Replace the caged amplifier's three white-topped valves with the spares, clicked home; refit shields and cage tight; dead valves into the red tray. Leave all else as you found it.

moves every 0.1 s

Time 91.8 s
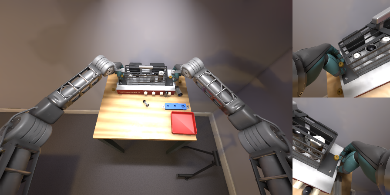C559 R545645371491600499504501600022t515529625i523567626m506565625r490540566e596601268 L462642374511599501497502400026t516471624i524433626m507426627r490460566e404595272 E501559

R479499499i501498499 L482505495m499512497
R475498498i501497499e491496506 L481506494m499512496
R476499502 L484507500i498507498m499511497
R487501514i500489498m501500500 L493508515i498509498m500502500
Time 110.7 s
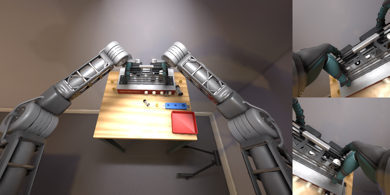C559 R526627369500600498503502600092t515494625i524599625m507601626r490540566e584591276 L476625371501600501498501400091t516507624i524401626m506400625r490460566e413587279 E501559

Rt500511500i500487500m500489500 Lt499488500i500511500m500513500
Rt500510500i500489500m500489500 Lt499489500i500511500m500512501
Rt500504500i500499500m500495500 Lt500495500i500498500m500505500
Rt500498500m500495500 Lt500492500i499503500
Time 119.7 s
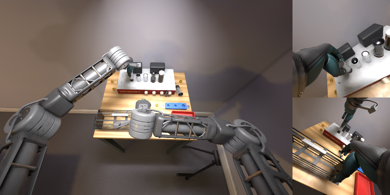C559 R494633303500600499503501600089t515495624i524598626m507598625r490541566e583605271 L477628371501600501498501400023t515472624i524433625m506434625r490459561e414589278 E501559

L489465517e504479506
L482486529
L476511538
L478530536
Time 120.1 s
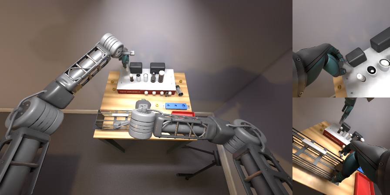C559 R494633303500600499503501600089t515495624i524598626m507598625r490541566e583605271 L469625384501600500498500400023t515472624i524433625m506434625r490459561e419583281 E501559

L483535528
L490531516
L496521506
L500511501
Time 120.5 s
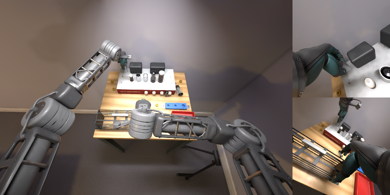C559 R494633303500600499503501600089t515495624i524598626m507598625r490541566e583605271 L465636389501600500498500400023t515472624i524433625m506434625r490459561e426586282 E501559

hold
L500501500
hold
Lt500497500i499502500m500501500
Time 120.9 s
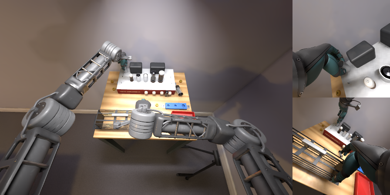C559 R494633303500600499503501600089t515495624i524598626m507598625r490541566e583605271 L465636389501600501498501400023t515472624i524433625m506434625r490459561e426587282 E501559

Lt500499500i500501500
Lt500501500i500499500m500499500
Lt500503500i500497500m500496500
Lt500505500i500494500m500494500
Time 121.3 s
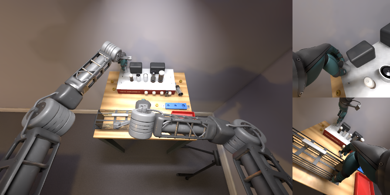C559 R494633303500600499503501600089t515495624i524598626m507598625r490541566e583605271 L465637389501600501498501400027t515474624i524431625m506432625r490459561e426587282 E501559

Lt500507500i500493500m500493500r500500502
Li500496500r500501504
Li500498500
Lr500500503
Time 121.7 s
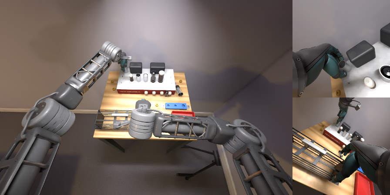C559 R494633303500600499503501600089t515495624i524598626m507598625r490541566e583605271 L465637389501600501498501400039t515480624i524426625m506426625r490460565e426587282 E501559

hold
L500497500r500500501
L501484500
L504470498
L517465491
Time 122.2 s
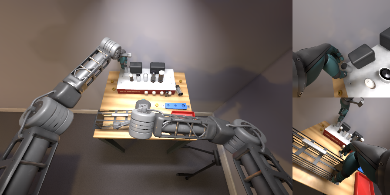C559 R494633303500600499503501600089t515495624i524598626m507598625r490541566e583605271 L466630389501600501498501400039t515480624i524426625m506426625r490460566e425584282 E501559

L531470482e497489502
L543480475e501492502
L547490473
L548499472
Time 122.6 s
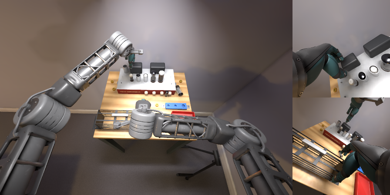C559 R494633303500600499503501600089t515495624i524598626m507598625r490541566e583605271 L482621380501600501498501400039t515480624i524426625m506426625r490460566e425582282 E501559

L547508473
L540522478
L529533484
L515534491
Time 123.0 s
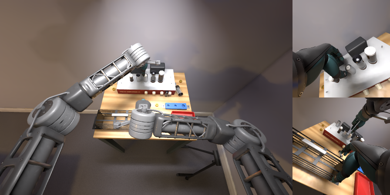C559 R494633303500600499503501600089t515495624i524598626m507598625r490541566e582605271 L499629370501600501498501400039t515480624i524426625m506426625r490460566e431587282 E501559

L505528496
L500516500
L499506501
hold
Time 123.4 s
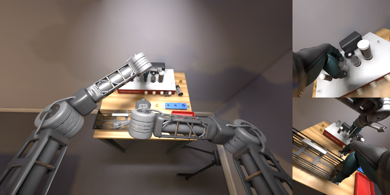C559 R494633303500600499503501600089t515495624i524598626m507598625r490541566e583605271 L500637370501600501498501400039t515480624i524426625m506426625r490460566e432590281 E501559

hold
hold
Lt500488500i500512500m500511500
L500500501500500501500
Lt500498500i499502500m500502500
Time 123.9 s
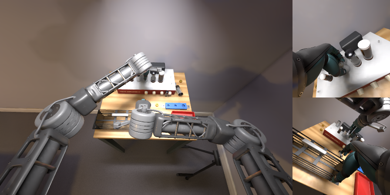C559 R494633303500600499503501600089t515495624i524598626m507598625r490541566e583605271 L500637370500600501498501400023t514473625i524434626m506434625r490460566e432590281 E501559

Lt501497499i499501499m500499500r500500499
Lr500500497
Lt501494499i500504500m500503500
Li500503500r500500497
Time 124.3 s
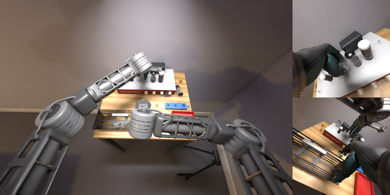C559 R494633303500600499503501600089t515495624i524598626m507598625r490541566e583605271 L500637370500600501498501400023t515472624i524433626m506433625r490460563e433590281 E501559

L500497500r500499498
L500484500r500499498e498491502
L499468499e496484504
L496458493e488482503
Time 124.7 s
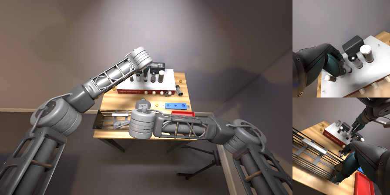C559 R494633303500600499503501600089t515495624i524598626m507598625r490541566e583605271 L500628369500600501498501400023t515472624i524434626m506433625r490459561e432587282 E501559

L490459484
L478473472
L465490466
L454505474
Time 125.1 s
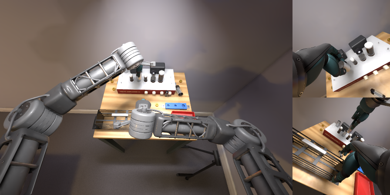C559 R494633303500600499503501600089t515495624i524598626m507598625r490541566e583605271 L489618358500600501497501400023t515472624i524434626m506433625r490459561e417584280 E501559

L450514490
L453521511e470506486
L460523526e486503493
L470527533
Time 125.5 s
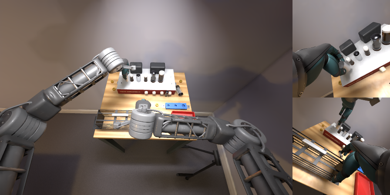C559 R494633303500600499503501600089t515495624i524598626m507598625r490541566e583605271 L472625362500600501497501400023t515472624i524434626m506433625r490459561e404587275 E501559

L479529531
L489525519
L496519508500500500500
R500500500 L500510501
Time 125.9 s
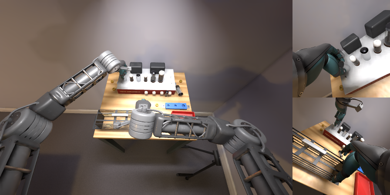C559 R494633303500600499503501600089t515495624i524598626m507598625r490541566e583605271 L466636371500600500497500400023t515472624i524434626m506433625r490459561e407591275 E501559

hold
hold
hold
R507498514500500503500t500513500i500489500m500488500 L500501500t500498500i500502500m500501500
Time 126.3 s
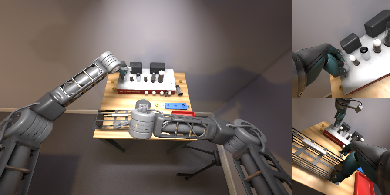C559 R494633303499600499503501600088t515495624i524598626m507598625r490541566e583605271 L466636371500600500497500400023t515472624i524434626m506433625r490459561e407591275 E501559

R514495529500500506500e519494496 Lt500501500i500501500m500501500
R520492541500500509500t499512500i500490500m500488500e526493494 Lt500502500i500498500m500498500
R522489546501500511500t499511500i500489500m500488500 Lt500504500i500495500m500495500
R524488549501500513500t500510500i500489500m500490500 Lt500508500i500491500m500491500r500500501
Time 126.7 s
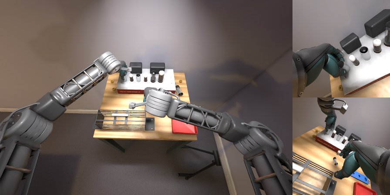C559 R502629321486599499503501600056t515511625i524582626m507581626r490541566e592603269 L466637371500600500498500400029t515475624i524430626m507430626r490459561e407591275 E501559

R524487549501500514500t500506500i500499500m500498500 L500497500t500507500i500493500m500494500r500501503
R525488550501500515500t501520497i499493499m499492498r500500498 L500487500i500497500r500501504
R524488550501500516500t500503499i500496499m500497499r500499500 L500477500
R525489550501501517500t501516497i499487498m499488498r500500498e511497495 L500473501r500500502
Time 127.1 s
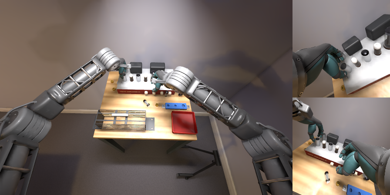C559 R511624342464593499503502600036t515524623i523575625m506574624r490540565e599603265 L466630371500600500498500400040t515481624i524426626m507426626r490460565e407589275 E501559

R524490550501501517500t500492501i501500500m500502501r500500501 L500476500500500499500
R526493550501500518500 L500486500r500500501
R524499548501500520500 L500495500
R522512542501500521500
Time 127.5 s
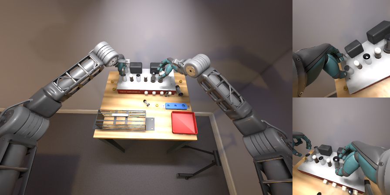C559 R521622363440580500503502600043t515518624i524575625m506576625r490540566e600603264 L466625371501600500498500400040t515481624i524426626m507426626r490460566e406587276 E501559

R518524533501500519500
R510530518501501512500
R502527505
R499516500
